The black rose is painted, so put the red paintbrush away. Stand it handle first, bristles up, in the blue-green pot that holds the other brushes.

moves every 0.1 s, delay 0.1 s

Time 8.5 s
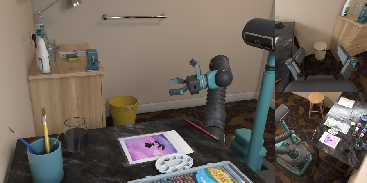C520 R536594510403522507506493600096e618591599

hold
R500500500500500498500
R500500499499501494500
R500500496497502488500
R502501493494502481500
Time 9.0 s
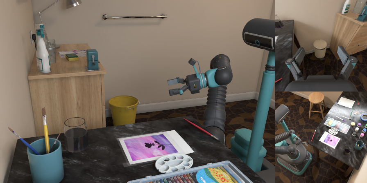C520 R536594510404528508506494600096e619591598

R505501489490501477500
R507501484486500476500
R509501479483500478500
R511500477481500479500
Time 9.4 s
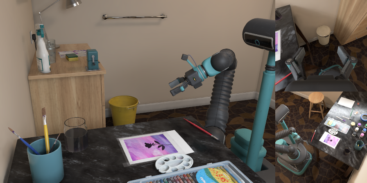C520 R539594504419558502508508599096e625586589

R511498475479501481500
R511496475478502482500
R511495474477504483500
R511494475477506484486
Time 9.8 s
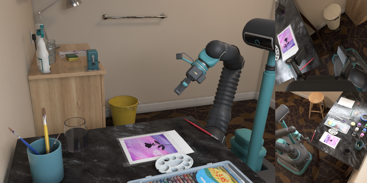C520 R543593494437576483516534593096e631582579

R511493475478507483500
R510493476479508483472
R509493477480510482500
R509494477482511481460
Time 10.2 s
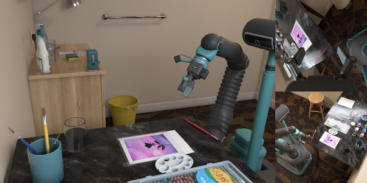C520 R548590483453581464537555575091e633580572

R509494477484511479469
R509494477487511478473
R509495478492512476500
R509496478497511475500
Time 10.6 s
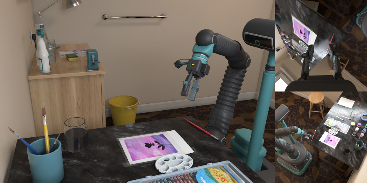C520 R552588474471584454565553555040e632577565

R509497480504509475500
R509497482511506476500
R507497485515503479500
R505497488517501484500
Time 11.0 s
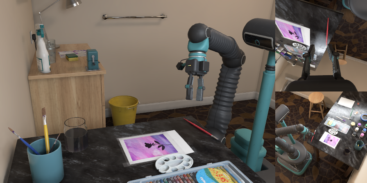C520 R555586466497593463585522549040e620570554

R503497493515499489500
R502498496511499494500
R501499498506499497500
hold
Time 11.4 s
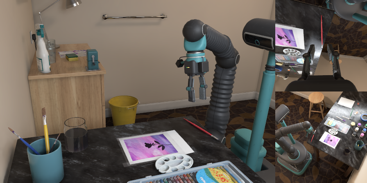C520 R557585463510598481586501551040e608567542

hold
hold
R502504498502500501484
R504508494504500502500
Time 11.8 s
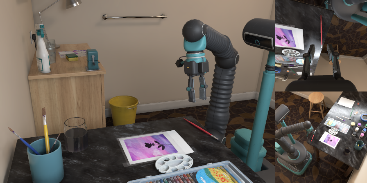C520 R557585463510598482586500551040e607567541

R508516487508500504500
R511522482511500506500
R513526479514499508500
R512527481515499508500
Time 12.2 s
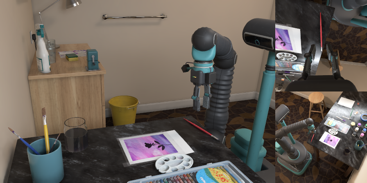C520 R560592457503600495586499551027e604567539

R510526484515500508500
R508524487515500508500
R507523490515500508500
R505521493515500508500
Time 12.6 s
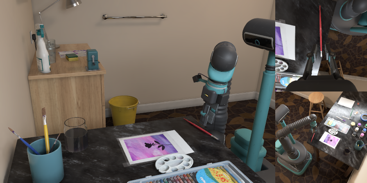C520 R564603450491598518586499551024e599567531

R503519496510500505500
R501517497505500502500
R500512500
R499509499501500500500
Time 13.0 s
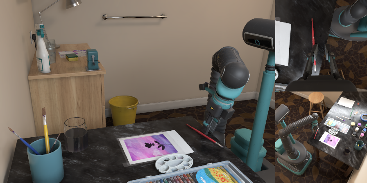C520 R566610448484594530586498551023e598567524

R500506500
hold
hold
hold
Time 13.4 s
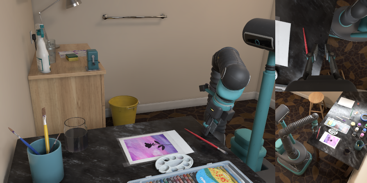C520 R566610448484594530586498551024e598567524

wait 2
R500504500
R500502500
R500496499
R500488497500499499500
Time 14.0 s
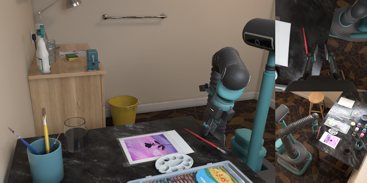C520 R566610448484594531586498551023e598567524

R499477490498498499500
R499472480496498498500
R499479467494497497500
R498493460493496497500
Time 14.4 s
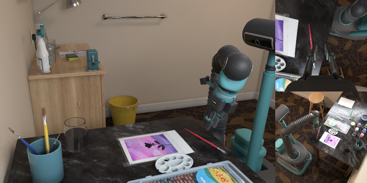C520 R565601442485595527585498553024e597568519

R498512464495497498500
R499525475
R500526487
R500519496499500500500
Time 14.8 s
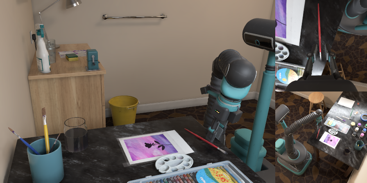C520 R565607429487597521583499556024e595569509

R499511500
R499506500
R500503500
hold
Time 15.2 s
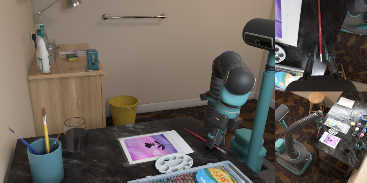C520 R565611429487597520583500556024e595569510

hold
R500503500500500500490
R500503500500500500490
R500503500500500500490
hold
R499503500500500500482
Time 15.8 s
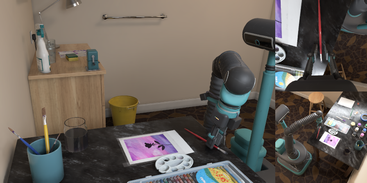C520 R565611429487597520583500556017e595569510

hold
hold
hold
hold
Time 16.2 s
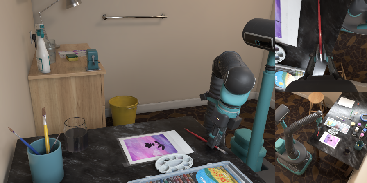C520 R565611429487597519583500556009e595569510

R500502500
R498499499499501501500
R496493498497504502500
R490483495493509505500
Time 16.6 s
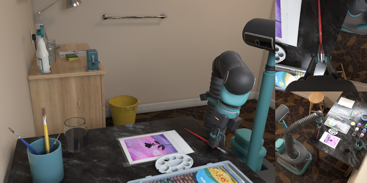C520 R565611429486597519583501556005e595569510

R483472492488513508500
R475465489485517510500
R469461487483519510500
R464461486482519510500
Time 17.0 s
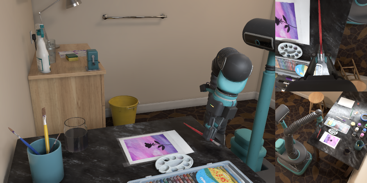C520 R558600425479598507591516539005e594569511

R461460486481518510500
R460461486482517510500
R459462486482516509500
R458463487482515509500
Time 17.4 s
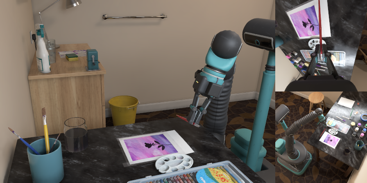C520 R542584419466594490594534507005e591570508

R456464487482515508500
R456465487482515508500
R454466487481515508500
R453466488481514508500
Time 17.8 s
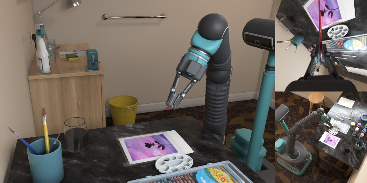C520 R524568414453585476588542477005e585573501

R452467488480514508500
R453470489479514508500
R454472490479513508500
R460477491482510507500
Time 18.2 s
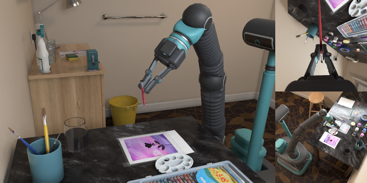C520 R505555409439571465576539448005e577578492

R471485493487507505500
R484491496492504503500
R493496498
hold
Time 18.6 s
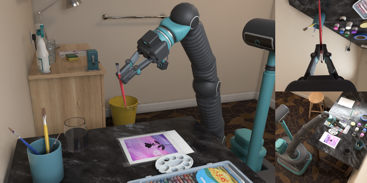C520 R492548406430558459566532432005e570582487

hold
hold
R496498500498503501500
R489496498495505502500
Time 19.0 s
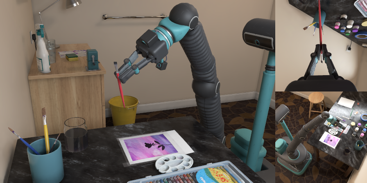C520 R492547406430558459566532432005e570582487

R479494495489509504500
R470492492484512507500
R465491489480513509500
R461492487478512510500
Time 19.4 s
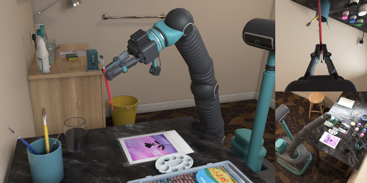C520 R480544403419543461551520416005e568584485

R459494487476510510500
R458498488476507510500
R459504489478503509500
R462511490482500507500
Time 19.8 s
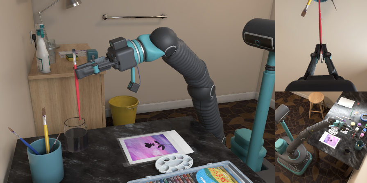C520 R465543399411522461540500409005e565585485

R469520490490499504500
R479526490
R489531492499499500500
R495533496
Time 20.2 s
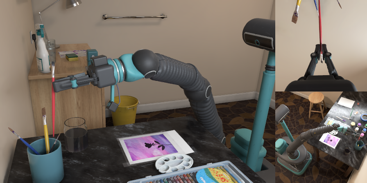C520 R454552394410513458541490409005e562586486

R498533499
R499534499
R499533498
R500531498
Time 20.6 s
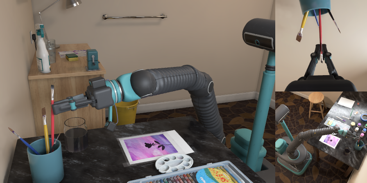C520 R453567393410512457542490410005e565583490

R500528499
R500524499
R499518499
R499512499
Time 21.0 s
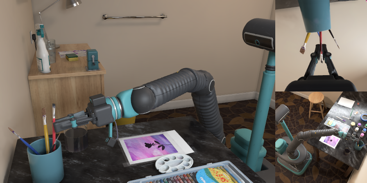C520 R453578393411512457542490410005e566582492

R500508500
R500505500
hold
hold
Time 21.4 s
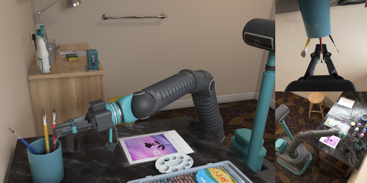C520 R453581392411513457542490410005e566582492

hold
R500500500500500500516
hold
hold
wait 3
